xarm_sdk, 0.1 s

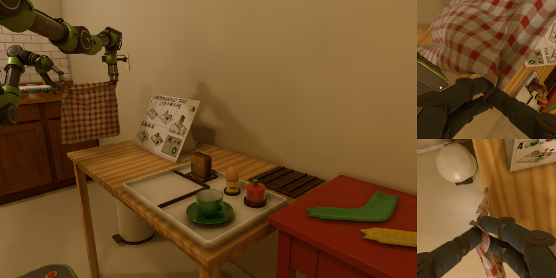R 628 316 1102, 0 0 -100, -15 -99 0, 0, tips 0 -11 144, 12 1 146, -12 1 145. L 364 322 1099, 38 -45 -81, 57 -58 59, 0, tips 0 9 144, 12 -4 146, -12 -2 146. Base. Camera -33 -1179 1201, 64 72 -27, 74 -67 -2
right.set_servo_cartesian([628.4, 316.3, 1102.3, -179.9, -0.1, -8.6])
right.set_gripper_position(0)
right.move_thumb(0.0, -10.9, 143.7)
right.move_index(11.5, 1.5, 145.5)
right.move_middle(-11.5, 1.1, 145.4)
left.set_servo_cartesian([363.5, 321.7, 1099.2, 144.1, 1.9, 43.3])
left.set_gripper_position(0)
left.move_thumb(0.0, 9.0, 144.3)
left.move_index(11.5, -3.6, 146.2)
left.move_middle(-11.5, -2.2, 146.1)
base.move(0.0, 0.0, 0.0)

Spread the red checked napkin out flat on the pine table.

right.set_servo_cartesian([629.1, 316.2, 1102.6, -179.9, -0.1, -8.6])
right.move_thumb(0.0, 1.3, 138.7)
right.move_index(11.5, -8.5, 140.5)
right.move_middle(-11.5, -8.2, 140.9)
left.set_servo_cartesian([363.1, 321.6, 1099.4, 144.1, 2.0, 43.2])
left.move_thumb(0.0, -5.7, 137.3)
left.move_index(11.5, 7.8, 140.8)
left.move_middle(-11.5, 9.6, 140.5)
base.move(0.0, -0.2, 0.0)
